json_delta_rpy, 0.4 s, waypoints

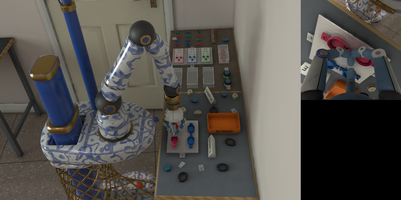R 317 66 789, -1 -16 -99, -1 99 -16, 0, tips 0 -8 134, 7 4 134, -7 4 134. Base. Camera 447 -1066 2035, -14 73 -67, 99 10 -11

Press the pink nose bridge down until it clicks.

{"arm": {"position": {"x": 0.1, "y": 1.4, "z": -12.5}, "rotation": {"roll": 1.8, "pitch": -0.1, "yaw": 0.0}, "thumb": {"thumb_x": 0.0, "thumb_y": 7.7, "thumb_z": -6.2}, "index": {"index_x": -9.8, "index_y": -6.2, "index_z": -8.6}, "middle": {"middle_x": 10.7, "middle_y": -6.2, "middle_z": -8.7}}, "base": {"forward": 0.0, "left": 0.1, "turn_left": 0.0}}
